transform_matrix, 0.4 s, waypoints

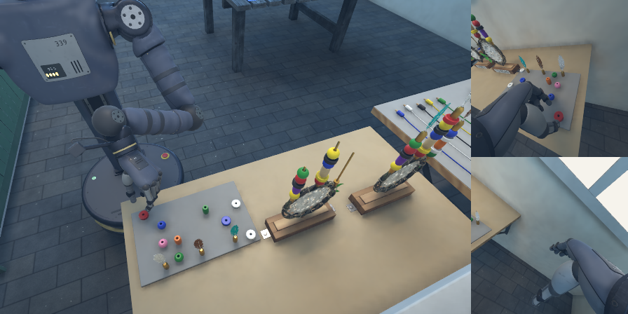R 540 -220 1035, 0 0 -100, 100 0 0, 96, tips 15 -12 123, 21 106 124, 4 106 125, -13 107 122, -28 104 102. L 521 89 785, 21 -27 -94, -79 -61 0, 21, tips 15 -22 124, 16 -72 125, 6 -43 74, -10 -40 66, -22 -39 59. Base. Camera 907 179 1362, -57 27 -77, 41 91 2
right matrix: 0.000 1.000 0.000 0.540 1.000 0.000 0.000 -0.220 0.000 0.000 -1.000 1.035; gripper: 0.096; thumb: 0.015 -0.012 0.123; index: 0.021 0.106 0.124; middle: 0.004 0.106 0.125; ring: -0.013 0.107 0.122; little: -0.028 0.104 0.102
left matrix: 0.570 -0.795 0.210 0.521 -0.746 -0.607 -0.273 0.089 0.344 -0.002 -0.939 0.785; gripper: 0.021; thumb: 0.015 -0.022 0.124; index: 0.016 -0.072 0.125; middle: 0.006 -0.043 0.074; ring: -0.010 -0.040 0.066; little: -0.022 -0.039 0.059
base: 0.000 0.000 0.000

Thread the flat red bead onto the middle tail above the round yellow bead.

left matrix: 0.570 -0.795 0.209 0.528 -0.746 -0.607 -0.274 0.083 0.345 0.000 -0.939 0.748; thumb: 0.015 -0.021 0.124; middle: 0.006 -0.044 0.074; little: -0.021 -0.039 0.059
